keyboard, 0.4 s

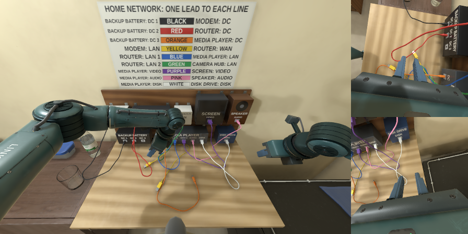R 341 375 304, -1 86 50, 100 0 1, 30. L -108 427 359, -50 86 3, 10 2 100, 20. Base. Head 0 34. Camera 591, 0 56 83, 100 0 0

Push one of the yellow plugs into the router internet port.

R> d1 r1 L> a3 f71 w42 q11 x13
